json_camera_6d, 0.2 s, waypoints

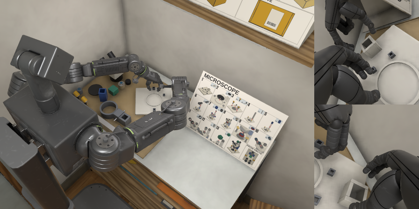R 90 -66 1580, -7 61 79, 15 -78 61, 55, tips 13 6 104, 20 73 106, 5 73 106, -8 34 56, -18 33 49. L -16 -81 1597, 0 63 78, -100 1 -1, 28, tips 13 -19 104, 20 -59 105, 5 -60 105, -9 -34 56, -18 -33 49. Base. Camera 1278, 0 -62 -78
{"right": {"position": [0.090, -0.066, 1.580], "rotation": [-0.987, -0.156, 0.037, 0.146, -0.779, 0.609], "gripper": 0.055, "thumb": [0.013, 0.006, 0.104], "index": [0.020, 0.073, 0.106], "middle": [0.005, 0.073, 0.106], "ring": [-0.008, 0.034, 0.056], "little": [-0.018, 0.033, 0.049]}, "left": {"position": [-0.016, -0.081, 1.597], "rotation": [0.019, 0.780, -0.625, -1.000, 0.014, -0.014], "gripper": 0.028, "thumb": [0.013, -0.019, 0.104], "index": [0.020, -0.059, 0.105], "middle": [0.005, -0.060, 0.105], "ring": [-0.009, -0.034, 0.056], "little": [-0.018, -0.033, 0.049]}, "base": [0.000, 0.000, 0.000]}

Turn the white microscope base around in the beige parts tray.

{"right": {"position": [0.090, -0.068, 1.574], "rotation": [-0.954, -0.292, 0.076, 0.278, -0.755, 0.594], "gripper": 0.054, "thumb": [0.013, 0.006, 0.104], "index": [0.020, 0.073, 0.105], "middle": [0.005, 0.074, 0.105], "ring": [-0.008, 0.034, 0.056], "little": [-0.018, 0.033, 0.048]}, "left": {"position": [-0.016, -0.113, 1.631], "rotation": [0.028, 0.780, -0.625, -1.000, 0.027, -0.010], "gripper": 0.028, "thumb": [0.013, -0.019, 0.104], "index": [0.020, -0.060, 0.105], "middle": [0.005, -0.061, 0.105], "ring": [-0.009, -0.034, 0.055], "little": [-0.018, -0.033, 0.050]}, "base": [0.000, 0.000, 0.000]}
